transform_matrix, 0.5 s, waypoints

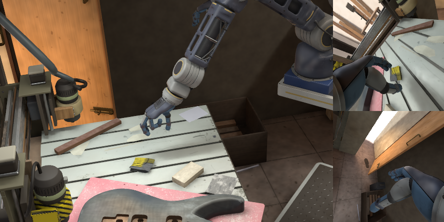R 648 127 998, 0 0 -100, 100 0 0, 81, tips 13 -10 103, 18 89 104, 3 90 105, -11 90 102. L 496 664 908, 0 0 -100, -67 -75 0, 50, tips 12 -8 104, 20 -71 106, 5 -71 105, -8 -34 55. Camera -394 1760 1914, 51 -66 -55, -82 -57 -7
right matrix: 0.000 1.000 -0.002 0.648 1.000 0.000 -0.001 0.127 -0.001 -0.002 -1.000 0.998; gripper: 0.081; thumb: 0.013 -0.010 0.103; index: 0.018 0.089 0.104; middle: 0.003 0.090 0.105; ring: -0.011 0.090 0.102
left matrix: 0.745 -0.667 0.001 0.496 -0.667 -0.745 0.001 0.664 0.000 -0.002 -1.000 0.908; gripper: 0.050; thumb: 0.012 -0.008 0.104; index: 0.020 -0.071 0.106; middle: 0.005 -0.071 0.105; ring: -0.008 -0.034 0.055

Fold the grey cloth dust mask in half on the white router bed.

right matrix: 0.000 1.000 -0.001 0.648 1.000 0.000 -0.001 0.127 -0.001 -0.001 -1.000 0.998
left matrix: 0.743 -0.669 0.001 0.497 -0.669 -0.743 0.001 0.663 0.000 -0.001 -1.000 0.908; thumb: 0.013 -0.008 0.104; middle: 0.005 -0.071 0.106
